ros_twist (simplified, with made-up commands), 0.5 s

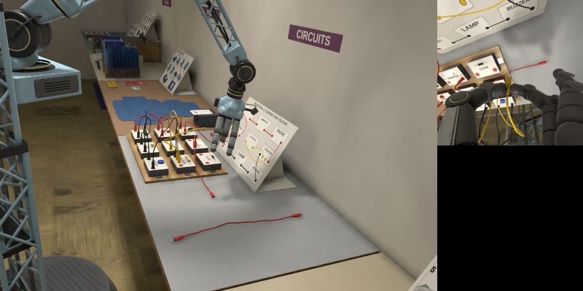R 591 -392 191, -7 18 -98, -76 -65 -6, 3, tips 0 -18 158, 30 95 177, 0 9 161, -30 103 173. Base. Camera -431 -1201 712, 72 58 -39, 65 -75 8

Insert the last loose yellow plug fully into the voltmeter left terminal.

twist: {linear: {x: 0.124, y: 0.209, z: 0.006}, angular: {x: 0.17, y: 0.18, z: 0.56}}
gripper: {position: 0.000}
thumb: {thumb_x: 0.000, thumb_y: -0.016, thumb_z: 0.010}
index: {index_x: 0.000, index_y: -0.003, index_z: 0.001}
middle: {middle_x: 0.000, middle_y: 0.024, middle_z: 0.020}
ring: {ring_x: 0.000, ring_y: -0.002, ring_z: 0.003}
cmd_vel: {linear: {x: 0.000, y: 0.000}, angular: {z: 0.000}}
